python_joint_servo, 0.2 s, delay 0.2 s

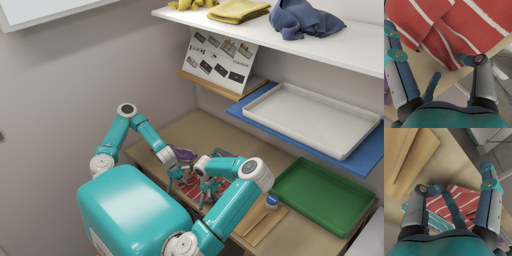R joints 116 31 -100 111 -84 64 -170, 393 -22 61, 16 0 -99, 0 100 -1, 0, tips 0 -20 123, 76 0 122, 0 -6 121, -75 0 122. L joints 96 61 -94 137 -111 71 8, 379 177 32, 28 -3 -96, -6 -100 1, 46, tips 0 30 123, 96 0 109, 0 -30 123, -92 0 112. Torso joints 304. Base. Camera -256 -722 1153, 51 62 -59, 73 -68 -8
right.servo_j([2.032, 0.549, -1.739, 1.931, -1.464, 1.110, -2.974])
right.gripper.move(0.000)
right.move_thumb(0.000, -0.020, 0.123)
right.move_index(0.076, 0.000, 0.122)
right.move_middle(0.000, -0.006, 0.121)
right.move_ring(-0.075, 0.000, 0.122)
left.servo_j([1.674, 1.064, -1.635, 2.392, -1.940, 1.242, 0.133])
left.gripper.move(0.046)
left.move_thumb(0.000, 0.030, 0.123)
left.move_index(0.096, 0.000, 0.109)
left.move_middle(0.000, -0.030, 0.123)
left.move_ring(-0.092, 0.000, 0.112)
torso.move(0.304)
base.move(0.000, 0.000, 0.000)

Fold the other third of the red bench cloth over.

right.move_thumb(0.000, -0.012, 0.120)
right.move_index(0.075, 0.000, 0.122)
right.move_middle(0.000, -0.010, 0.118)
right.move_ring(-0.076, 0.000, 0.122)
left.servo_j([1.631, 1.041, -1.655, 2.386, -2.013, 1.237, 0.160])
left.move_index(0.097, 0.000, 0.108)
left.move_ring(-0.097, 0.000, 0.107)
